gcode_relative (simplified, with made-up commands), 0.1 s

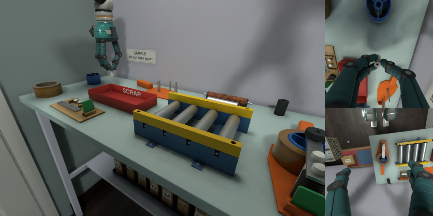R 408 -33 268, 0 0 -100, 0 100 0, 126, tips 0 -75 146, 12 74 147, -12 74 147. L 523 577 86, 0 0 -100, 100 7 0, 4, tips 0 11 145, 12 -10 146, -12 -9 147. Base. Camera 165 56 190, 72 55 -42, 61 -79 0

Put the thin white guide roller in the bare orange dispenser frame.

T2 G91 G1 X4.3 Y-18.8 Z9.4 A0.2 B0.1 C-1.7 S0.0
